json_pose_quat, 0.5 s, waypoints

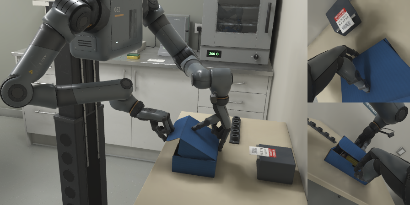R 329 -61 79, 39 7 -92, 90 16 40, 0, tips 15 36 123, 24 48 124, 6 44 75, -13 40 66. L 467 -14 88, -58 -11 -81, -77 -27 58, 70, tips 16 11 122, 29 -107 123, 6 -43 75, -13 -40 67. Base. Camera 757 -1067 613, -41 85 -35, 90 44 1
{"right": {"position": [0.329, -0.061, 0.079], "rotation": [0.131, 0.628, 0.751, 0.157], "gripper": 0.000, "thumb": [0.015, 0.036, 0.123], "index": [0.024, 0.048, 0.124], "middle": [0.006, 0.044, 0.075], "ring": [-0.013, 0.040, 0.066]}, "left": {"position": [0.467, -0.014, 0.088], "rotation": [0.225, 0.767, -0.562, -0.211], "gripper": 0.070, "thumb": [0.016, 0.011, 0.122], "index": [0.029, -0.107, 0.123], "middle": [0.006, -0.043, 0.075], "ring": [-0.013, -0.040, 0.067]}, "base": [0.000, 0.000, 0.000]}

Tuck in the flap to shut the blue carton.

{"right": {"position": [0.364, -0.055, 0.084], "rotation": [0.223, 0.600, 0.722, 0.263], "thumb": [0.017, 0.043, 0.123], "index": [0.024, 0.049, 0.124], "ring": [-0.013, 0.040, 0.067]}, "left": {"position": [0.465, -0.014, 0.088], "rotation": [0.230, 0.765, -0.563, -0.214], "gripper": 0.055, "thumb": [0.017, 0.004, 0.124], "index": [0.029, -0.098, 0.126], "middle": [0.006, -0.043, 0.072], "ring": [-0.013, -0.040, 0.064]}}
